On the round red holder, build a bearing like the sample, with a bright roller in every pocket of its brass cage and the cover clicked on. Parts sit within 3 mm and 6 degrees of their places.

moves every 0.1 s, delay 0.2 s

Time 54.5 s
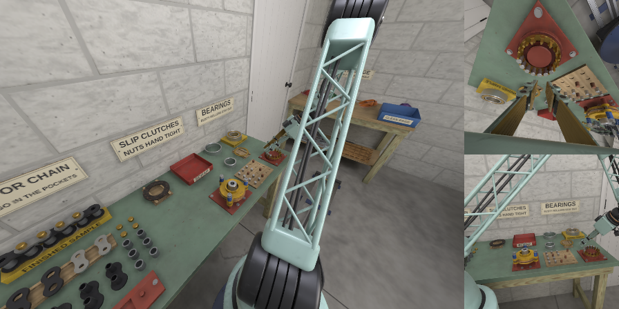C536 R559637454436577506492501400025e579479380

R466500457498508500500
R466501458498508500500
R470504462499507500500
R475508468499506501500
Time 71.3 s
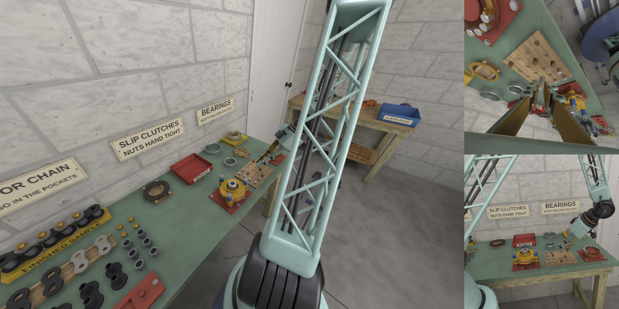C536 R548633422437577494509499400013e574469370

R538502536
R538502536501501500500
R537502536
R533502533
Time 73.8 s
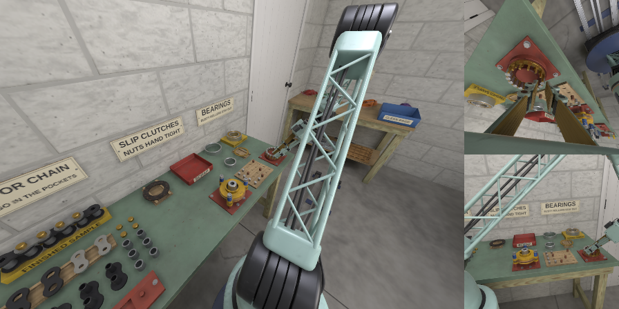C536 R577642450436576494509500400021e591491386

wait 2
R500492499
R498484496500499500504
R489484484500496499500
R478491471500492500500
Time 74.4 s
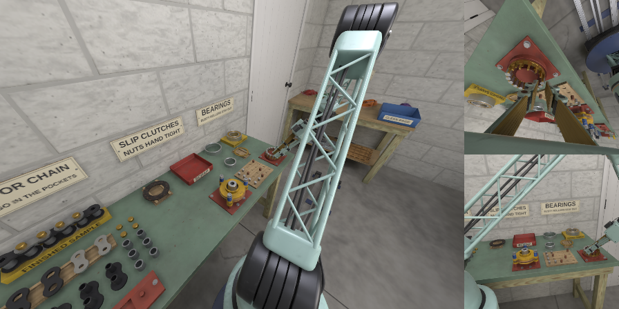C536 R577640450436576494509500400021e590489384

R469496460500490500500
R467499456500489500500
R466500453499488500500
R467502454498487500500
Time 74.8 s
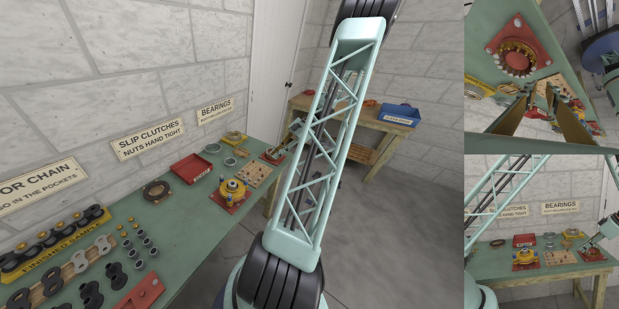C536 R567637438437577489519501402025e583480379

R466501453498487500500
R466501455498487500500
R469504458499488500500
R474508465499490501500
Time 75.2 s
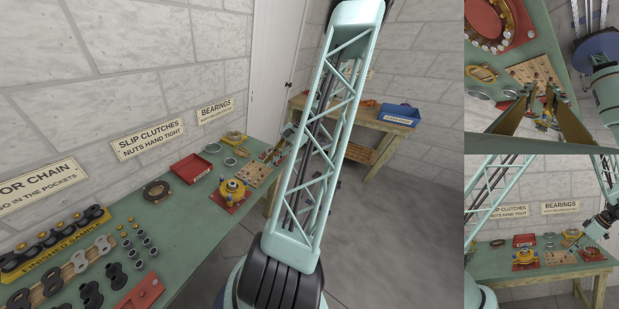C536 R554637419440577479535501406025e574474376

R484511476498493501500
R492514489498496500500
R498510497
R499504499
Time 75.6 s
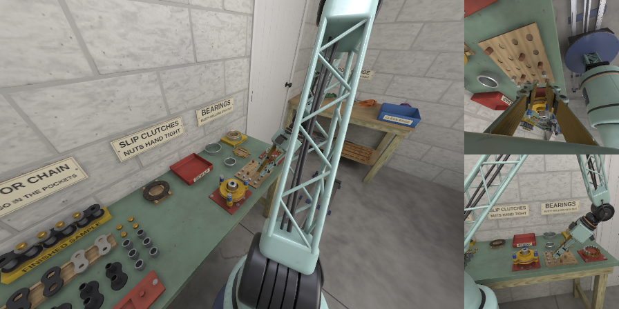C536 R545641406443577472545501411025e570473377

hold
hold
R499505500
R499510500
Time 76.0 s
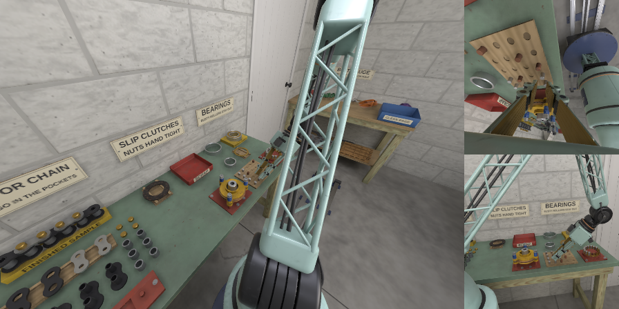C536 R544642406443577470546500411025e570474378

R499512501
R500510500
R500506500
R500502500
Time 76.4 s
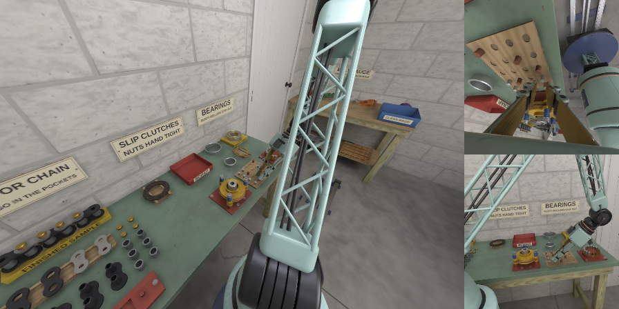C536 R544646406443577470546500411025e571477381

hold
R500500500500500500484
R500500500
hold
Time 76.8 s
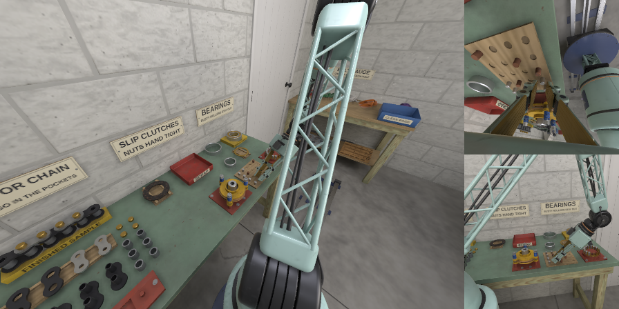C536 R544647406443577470546500411025e571477381

hold
hold
hold
R500496500500500500496
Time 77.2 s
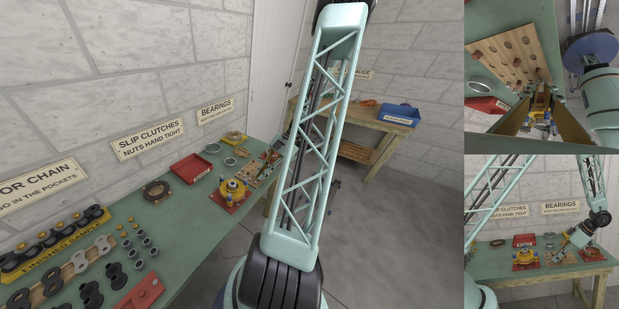C536 R544647406443577470546500411013e571477381

R500488500500500500504
R502478503
R506469508
R515470518
R525481530
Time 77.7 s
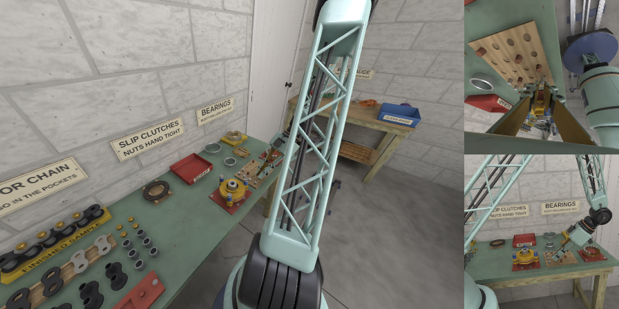C536 R544641407444577471546500411013e569472376

R531493539
R534500542
R535501542
R535502542
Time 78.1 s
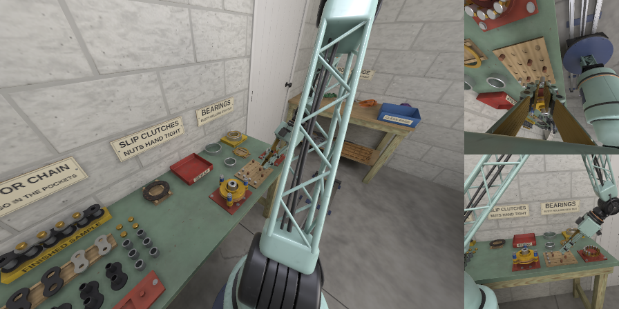C536 R554633419444577469547499412013e574477379

R534502542
R535503543
R533503540
R530503536
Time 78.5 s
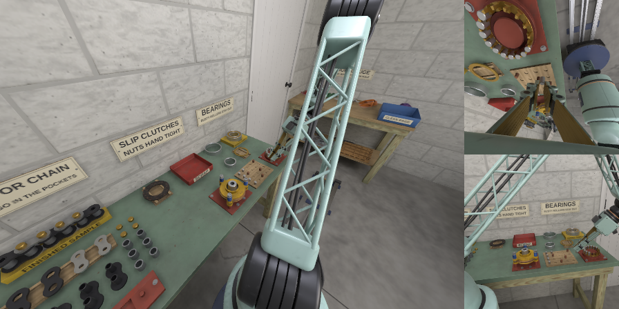C536 R569633436443576469547499412013e581487388

R523502528
R516502520
R509502512
hold
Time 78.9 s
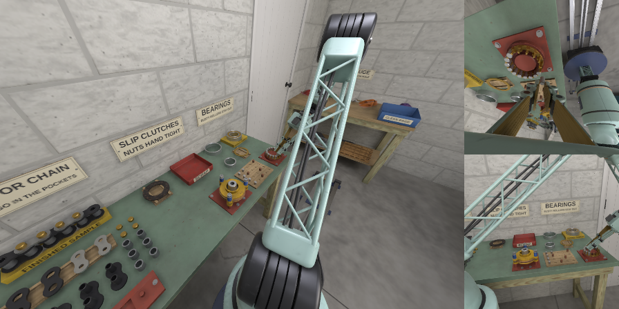C536 R580634450443576469547499412013e587497393

R501501501
hold
hold
hold
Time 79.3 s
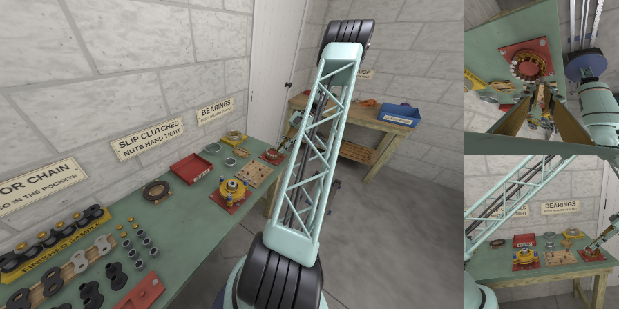C536 R581634452443577470546500411013e587497394

R501503500
R500506500
R500510500
R500512500
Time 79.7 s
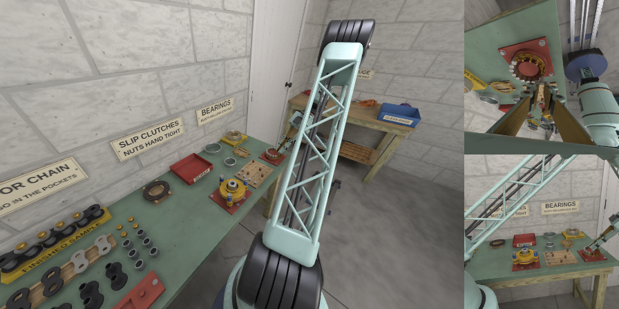C536 R581635452443577470546500411013e587498394

R500513500
R500511500
R500509500
R500506500501500500510
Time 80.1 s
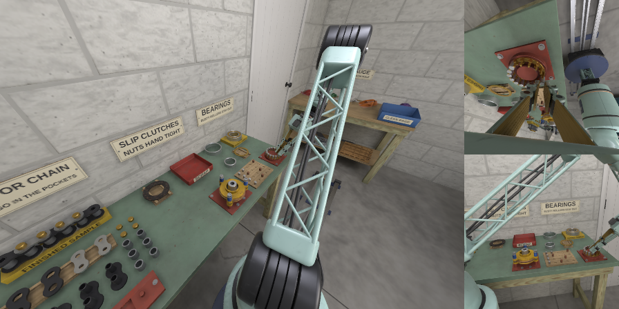C536 R581640452443576470546500411013e588501396

R500503500501500500508
hold
hold
hold
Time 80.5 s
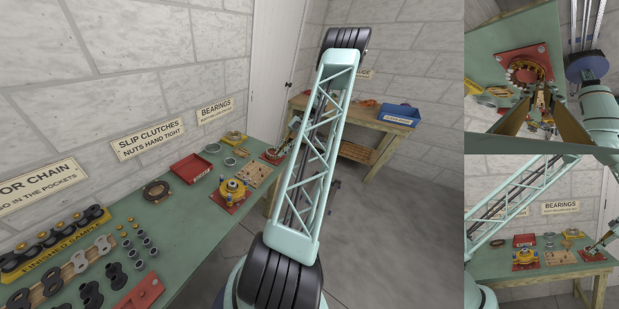C536 R581642452443577471546501411021e589501396

hold
R499492500
R496485498500499500504
R483484492500497500500
R468491485499494500500
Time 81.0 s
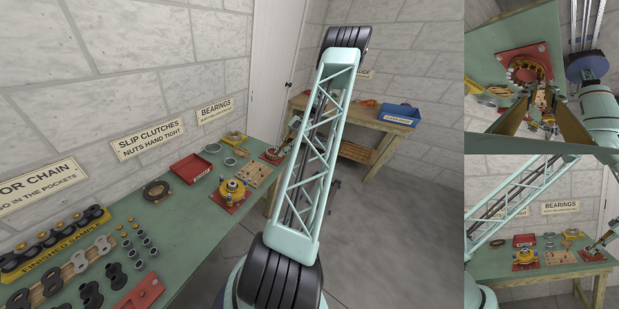C536 R581639452443577470547501412021e588499395

R455497480499492500500
R451499478500490500500
R449500476500490500500
R449500477499490500500
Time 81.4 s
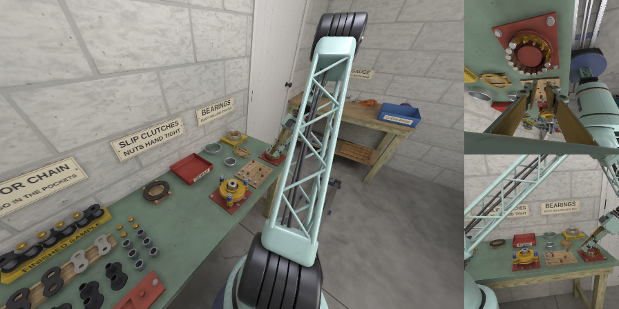C536 R565637444446577465555501417025e577492394

R448501476499490500500
R449500477499490500500
R449500477500490500500
R450501477500490501500
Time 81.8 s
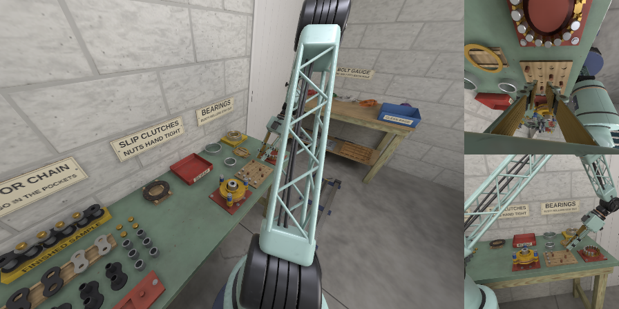C536 R544637434453577458566500425025e562485393

R454504479499491501500
R461508482499493501500
R475512489499496501500
R488513495500498501500
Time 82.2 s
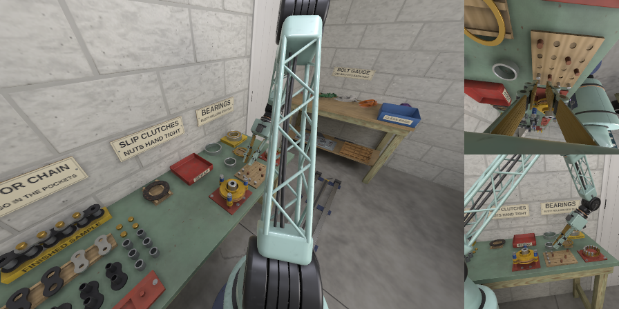C536 R525639426459577452575499434025e548482393

R497510500
R499504500
hold
hold
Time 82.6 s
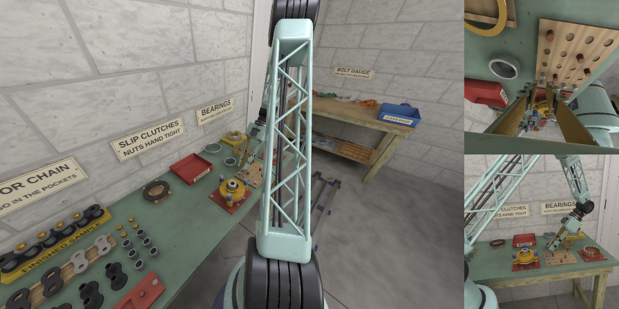C536 R521643424459577451577500436025e546484395

R500505501
R500510501
R500512500
R500509500
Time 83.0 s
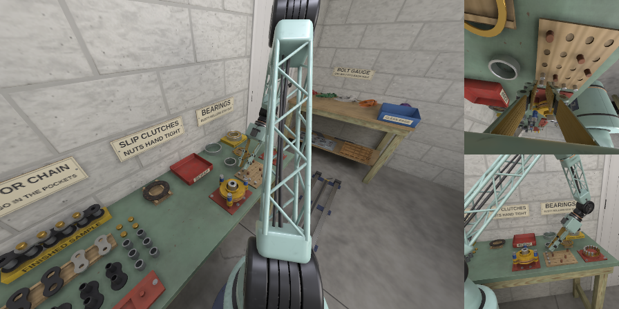C536 R522645424459577451577500436025e546485396

R500505500
hold
hold
R500500500500500500484
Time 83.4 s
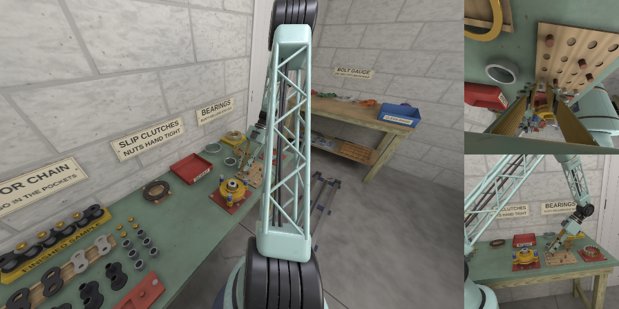C536 R521647424459577451577500436025e546487397

hold
hold
hold
hold
hold
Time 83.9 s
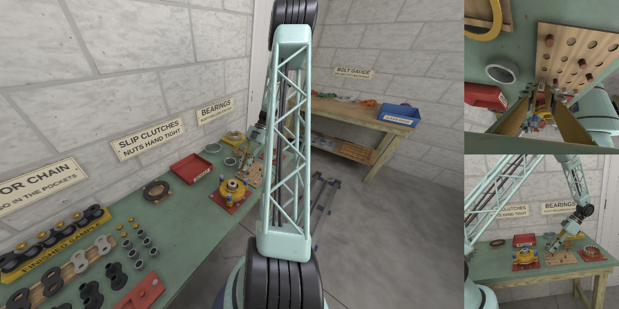C536 R522647424459577451577500436013e546487397

R500496500
R500489500
R503479502
R509469505
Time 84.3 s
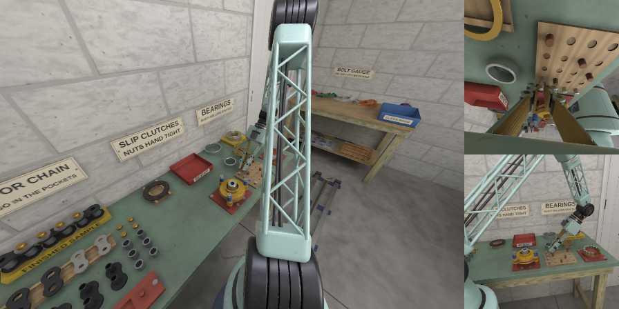C536 R521645424459577451577500436013e546485396

R521469510
R535480516
R545492522
R548499523
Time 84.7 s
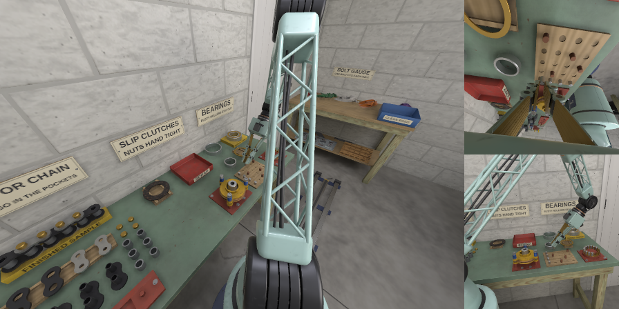C536 R530634428459578452577500436013e550481391

R549502523
R549503524
R549502524
R549502523
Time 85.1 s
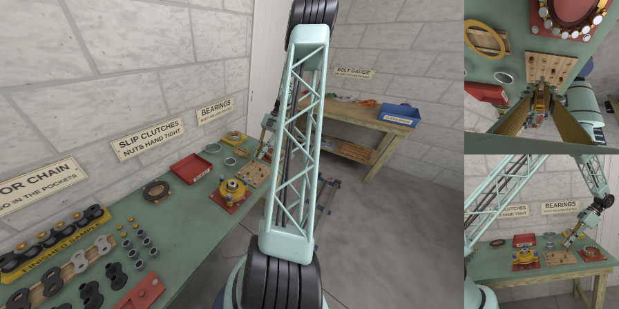C536 R549634438458576451576501436013e562489396

R549502523
R549502523
R547502522
R542502520
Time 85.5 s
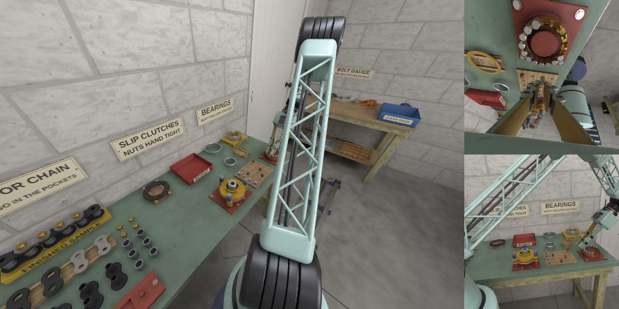C536 R569634448458576451576500436013e573498400

R533502516
R523502511
R514502506
hold
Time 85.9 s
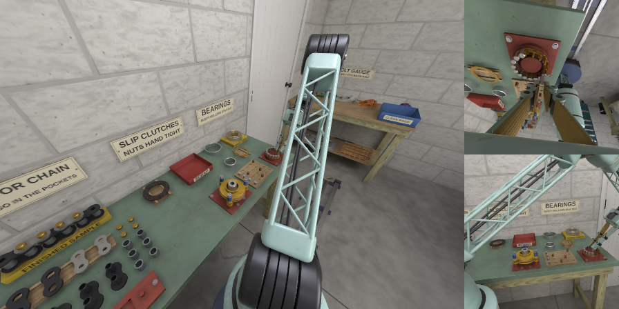C536 R583634455458576451576500436013e581506404

R501501500
hold
hold
R499503500
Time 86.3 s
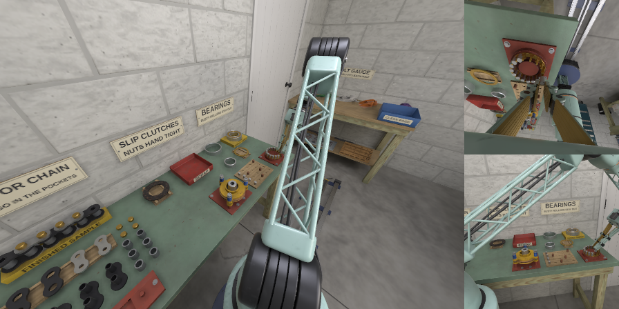C536 R585634455459577451577500436013e581507404

R499506500
R500510500
R500512500
R500513500
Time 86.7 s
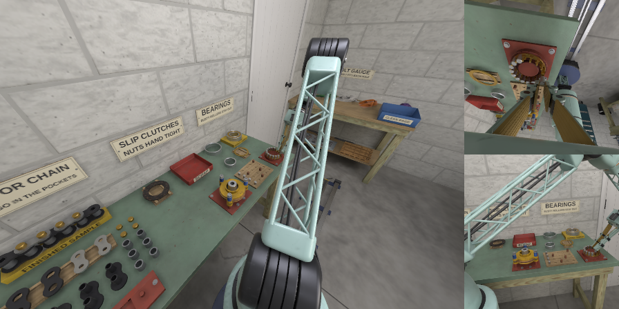C536 R584636455459577451577500436013e581508405

R500512500
R500509500
R500506500500500500510
R500503500500500500508
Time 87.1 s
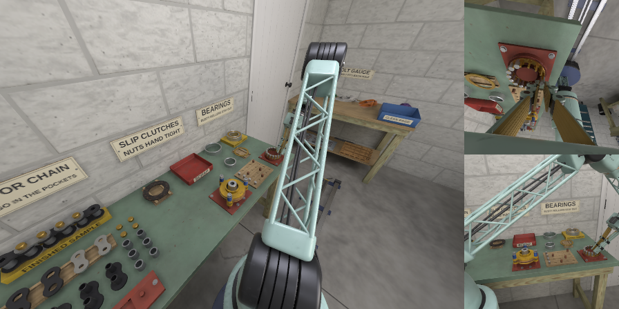C536 R584641455459576451577500436013e582511406

hold
hold
hold
hold
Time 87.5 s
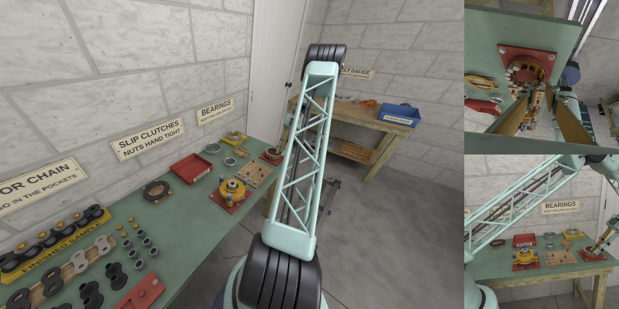C536 R584642455458576450577500436021e582511406

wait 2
R500492500
R498485497500500500504
R487484488501497500500
R475490478500495500500
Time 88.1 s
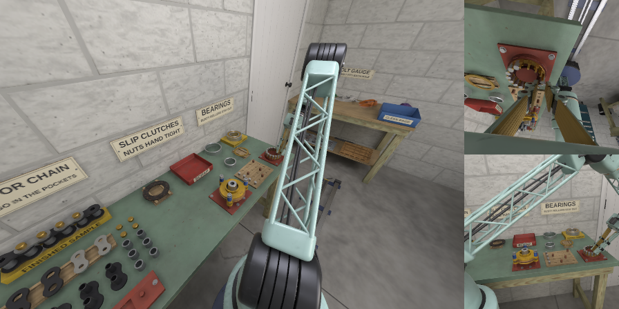C536 R584639455458576451577500436021e582509405

R465495470500493499500
R463499466500492499500
R460500463500491500500
R460500463499491500500
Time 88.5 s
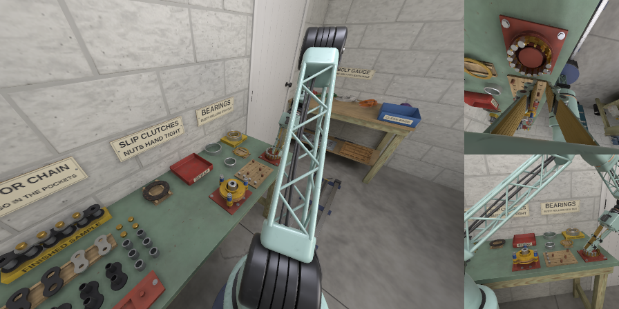C536 R572637444463577448582500443025e572498401

R460500463499491500500
R460500464499492500500
R460500464499492500500
R459500464499492500500
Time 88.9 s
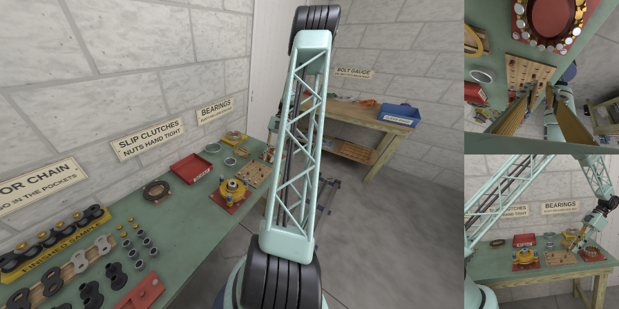C536 R555637428470577444588500453025e560488396

R459500464500491501500
R461501464500491501500
R465504467499493501500
R470508473499494500500
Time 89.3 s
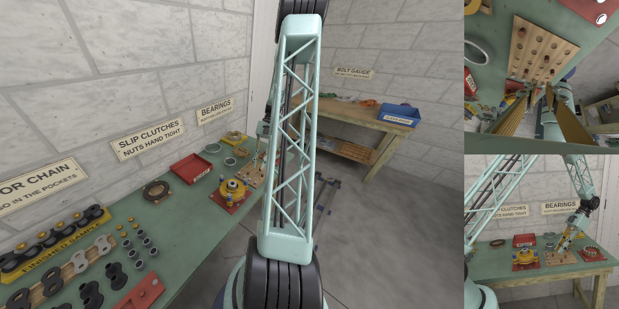C536 R539637413477577441593500465025e547480391

R481512484
R491512493
R499509499
hold
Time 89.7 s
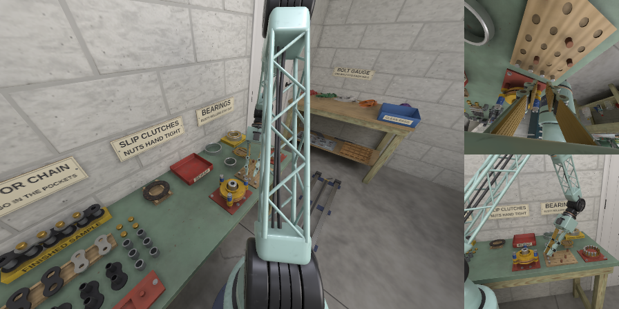C536 R530641405482577439595499470025e539479390

R500501500500500501500
hold
R500500500
R500501500
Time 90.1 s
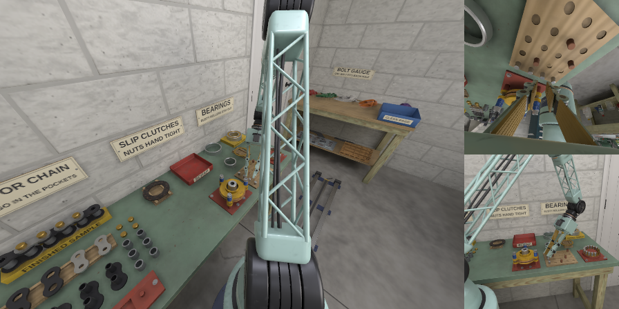C536 R530643405481577439595500470025e540480391

R500505500
R499510500
R499511500
R499510500
hold
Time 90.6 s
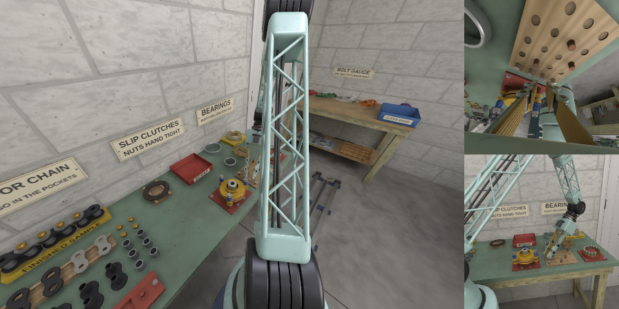C536 R530645405481576439595500470025e540482393

R500502500
hold
R500500500500500500484
R500500500
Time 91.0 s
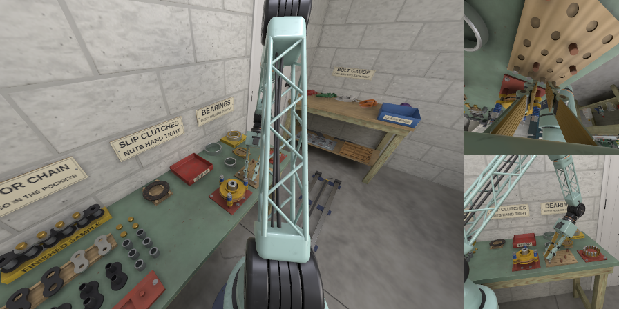C536 R530647405481577439595500470025e540482394

hold
hold
hold
hold
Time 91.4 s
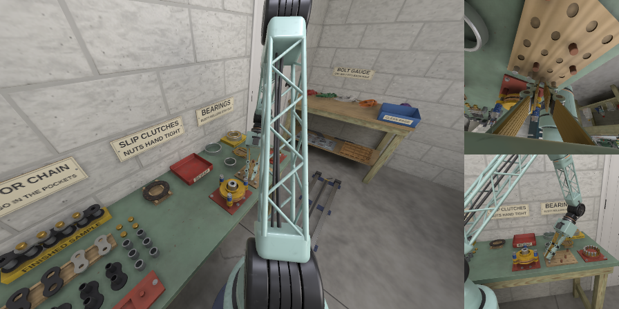C536 R530647405481576439595500470013e540482394

R500495500
R500487500
R504476504
R511467511
R522470520
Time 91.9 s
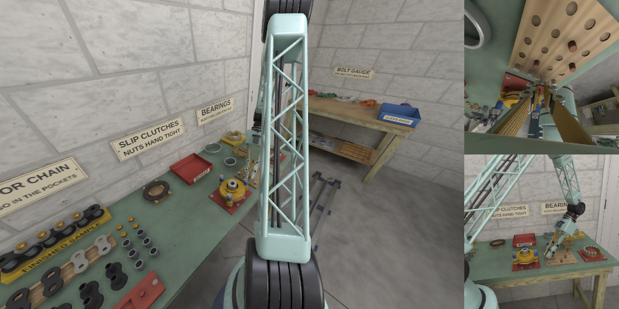C536 R530642406481577439595500470013e540479391

R532483530499500500500
R540495538
R543500541
R543502540
